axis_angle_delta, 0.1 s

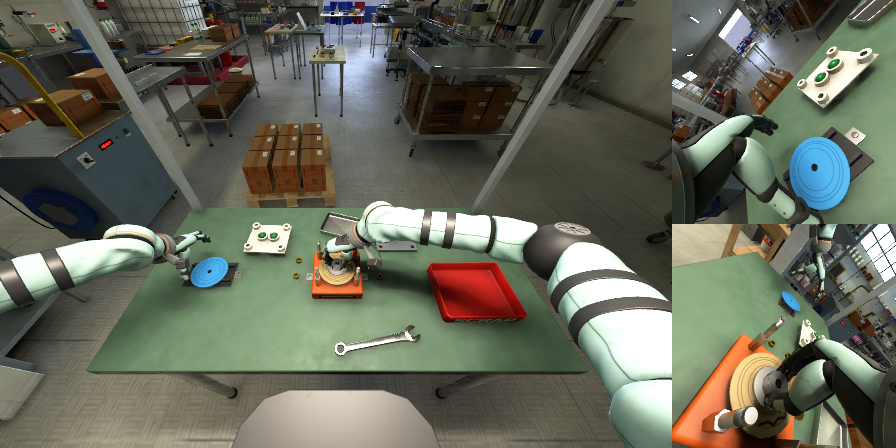R 463 -3 76, 0 -1 -100, 25 97 -1, 26, tips 12 20 104, 17 59 105, 3 58 104. L 470 379 84, -1 0 -100, -100 0 1, 81, tips 12 23 96, 18 -102 96, 4 -103 97. Base. Head 0 42. Camera 118 1 600, 69 0 -73, 0 -100 0

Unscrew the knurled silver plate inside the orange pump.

right position: -0.2 0.1 0.0; rotation: 0.00 0.00 1.00 22.9; gripper: 1.1; thumb: 0.2 2.3 -0.7; index: 0.0 -1.6 -0.5; middle: 0.1 -0.6 -0.2
left position: 0.0 0.0 0.0; thumb: 0.1 0.1 0.0; index: 0.0 0.0 0.0; middle: 0.0 0.0 0.0
base: 0.0 0.0 0.0
